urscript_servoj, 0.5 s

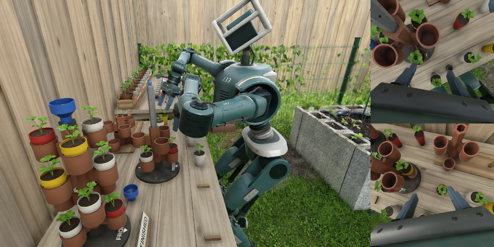R joints 116 48 -103 131 -96 67 56, 409 -106 237, 41 24 -88, 50 -87 0, 74. L joints 96 42 -82 138 -91 87 57, 323 90 211, 21 -17 -96, -63 -78 0, 75. Torso joints 299. Base. Camera 341 955 611, -4 -91 -41, -100 5 -2
servoj([2.0159, 0.8399, -1.7956, 2.2834, -1.6821, 1.1630, 0.9817]) # right
rq_move(84) # right
servoj([1.6743, 0.7409, -1.4269, 2.4012, -1.5930, 1.5099, 0.9926]) # left
rq_move(81) # left
set_torso([0.299])
set_base([0.000, 0.000, 0.0000])

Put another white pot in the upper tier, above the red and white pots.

servoj([2.0296, 1.0421, -1.8809, 2.1504, -1.4959, 1.3719, 0.8410]) # right
servoj([1.6159, 0.3089, -1.5283, 2.3067, -1.7756, 1.4926, 1.2731]) # left
set_base([0.000, 0.000, 0.0001])
